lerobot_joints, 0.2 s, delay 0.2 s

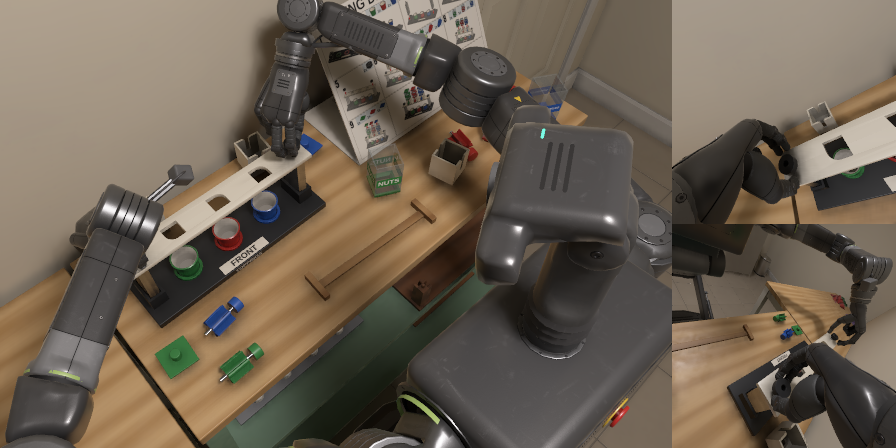R joints 99 12 -77 43 122 -99 -82, 560 -48 156, -2 3 -100, -50 86 4, 21, tips 15 27 125, 24 63 125, 6 65 125, -10 43 56, -22 42 51. L joints 121 56 -108 105 71 -72 65, 550 284 153, 0 0 -100, -98 -21 0, 40, tips 15 -19 124, 23 -74 125, 6 -74 125, -10 -40 66, -21 -39 60. Torso joints 230. Base. Camera -15 331 905, 43 -36 -83, -65 -76 -1
{"right_j1.pos": 99.1, "right_j2.pos": 12.2, "right_j3.pos": -76.8, "right_j4.pos": 43.4, "right_j5.pos": 121.8, "right_j6.pos": -98.8, "right_j7.pos": -82.1, "right_grip.pos": 22, "right_thumb_x.pos": 14.9, "right_thumb_y.pos": 27.3, "right_thumb_z.pos": 124.6, "right_index_x.pos": 23.9, "right_index_y.pos": 62.6, "right_index_z.pos": 125.3, "right_middle_x.pos": 6.2, "right_middle_y.pos": 65.0, "right_middle_z.pos": 124.9, "right_ring_x.pos": -10.1, "right_ring_y.pos": 42.8, "right_ring_z.pos": 55.8, "right_little_x.pos": -21.7, "right_little_y.pos": 41.7, "right_little_z.pos": 51.0, "left_j1.pos": 121.3, "left_j2.pos": 55.7, "left_j3.pos": -107.9, "left_j4.pos": 105.0, "left_j5.pos": 71.4, "left_j6.pos": -72.1, "left_j7.pos": 64.8, "left_grip.pos": 42, "left_thumb_x.pos": 15.0, "left_thumb_y.pos": -18.9, "left_thumb_z.pos": 124.5, "left_index_x.pos": 23.2, "left_index_y.pos": -73.9, "left_index_z.pos": 125.4, "left_middle_x.pos": 5.9, "left_middle_y.pos": -74.0, "left_middle_z.pos": 125.0, "left_ring_x.pos": -9.8, "left_ring_y.pos": -39.8, "left_ring_z.pos": 66.0, "left_little_x.pos": -21.1, "left_little_y.pos": -38.6, "left_little_z.pos": 60.0, "t1.pos": 229.7, "forward.pos": 0.0, "left.pos": 0.0, "turn_left.pos": 0.0}

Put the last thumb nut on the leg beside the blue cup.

{"right_j1.pos": 98.6, "right_j2.pos": 17.5, "right_j3.pos": -77.7, "right_j4.pos": 53.1, "right_j5.pos": 121.7, "right_j6.pos": -90.3, "right_j7.pos": -71.0, "right_grip.pos": 7, "right_thumb_x.pos": 17.5, "right_thumb_y.pos": 51.5, "right_thumb_z.pos": 117.5, "right_index_x.pos": 21.8, "right_index_y.pos": 51.8, "right_index_z.pos": 121.6, "right_middle_x.pos": 5.2, "right_middle_y.pos": 53.1, "right_middle_z.pos": 119.9, "right_ring_x.pos": -10.1, "right_ring_y.pos": 42.8, "right_ring_z.pos": 55.9, "right_little_x.pos": -21.1, "right_little_y.pos": 40.9, "right_little_z.pos": 51.8, "left_j1.pos": 121.4, "left_j2.pos": 55.3, "left_j3.pos": -107.7, "left_j4.pos": 105.2, "left_j5.pos": 71.4, "left_j6.pos": -72.3, "left_j7.pos": 65.1, "left_grip.pos": 42, "left_thumb_x.pos": 15.0, "left_thumb_y.pos": -18.0, "left_thumb_z.pos": 124.2, "left_index_x.pos": 23.2, "left_index_y.pos": -73.6, "left_index_z.pos": 125.3, "left_middle_x.pos": 5.8, "left_middle_y.pos": -73.7, "left_middle_z.pos": 124.9, "left_ring_x.pos": -9.9, "left_ring_y.pos": -40.3, "left_ring_z.pos": 66.1, "left_little_x.pos": -20.8, "left_little_y.pos": -38.5, "left_little_z.pos": 60.1, "t1.pos": 228.6, "forward.pos": 0.0, "left.pos": 0.0, "turn_left.pos": 0.0}
